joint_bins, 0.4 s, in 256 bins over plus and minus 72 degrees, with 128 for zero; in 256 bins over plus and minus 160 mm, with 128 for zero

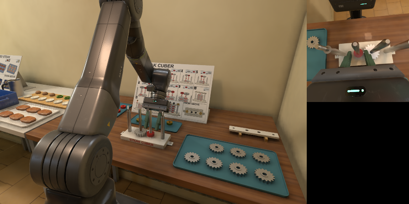R joints -8 49 81 5 85 6, 468 12 60, -57 -1 -82, -1 100 0, 39. Torso joints 414. Base. Camera -153 -271 443, 85 37 -37, 40 -92 -1

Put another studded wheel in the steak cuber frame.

136 126 116 123 142 122 90 128 128 128 128
